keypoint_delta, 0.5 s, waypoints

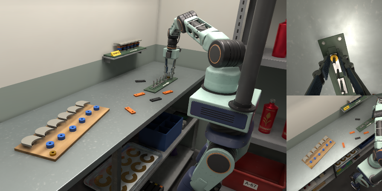R 206 493 1593, -1 100 0, 86 0 -51, 30. Base. Camera 531, 2 38 92, 100 -6 0

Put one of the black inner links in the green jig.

R497465499495500505507500497 B500500500
